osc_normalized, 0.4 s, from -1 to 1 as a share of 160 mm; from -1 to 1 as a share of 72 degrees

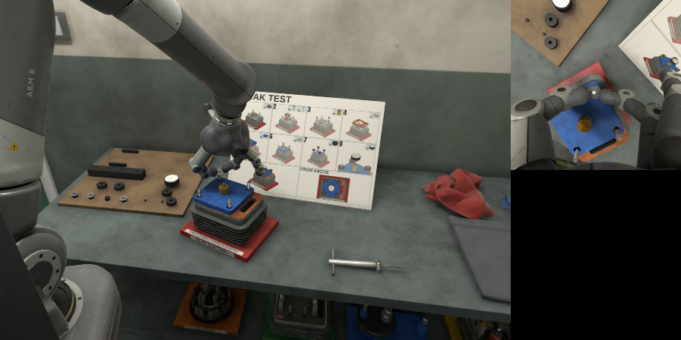R 469 -308 138, 32 11 -94, 32 -95 0, 13, tips 0 -22 158, 30 101 174, 0 15 160, -30 100 174. Base. Camera -328 -270 622, 85 -14 -52, -16 -99 0

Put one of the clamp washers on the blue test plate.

[0.001, 0.003, -0.036, -0.060, 0.171, -0.001, 1.00, 0.000, 0.000, 0.000, 0.000, 0.000, 0.000, 0.000, 0.000, 0.000, 0.000, 0.000, 0.000, 0.000, 0.000, 0.000]
